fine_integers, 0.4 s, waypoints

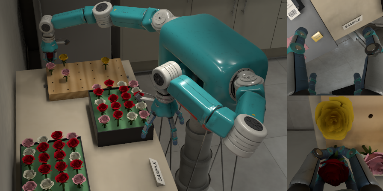R 425 -718 37, 1 -3 -100, 88 47 -1, 5, tips 0 -9 124, 8 0 124, 0 9 124, -10 0 124. L 349 228 305, 0 0 -100, 0 -100 0, 126, tips 0 73 123, 73 0 123, 0 -73 123, -73 0 123. Base. Camera 951 1118 1259, -40 -68 -61, -87 49 3
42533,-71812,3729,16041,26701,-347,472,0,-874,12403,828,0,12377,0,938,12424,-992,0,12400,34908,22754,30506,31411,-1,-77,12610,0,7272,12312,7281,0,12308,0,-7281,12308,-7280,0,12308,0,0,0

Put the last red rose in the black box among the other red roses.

42285,-71105,8527,16046,26698,-349,0,0,319,11773,-464,0,11531,0,-801,11490,678,0,11480,34892,22758,30459,31411,-7,-23,12610,0,7274,12311,7281,0,12307,0,-7281,12308,-7280,0,12308,-1,-1,4
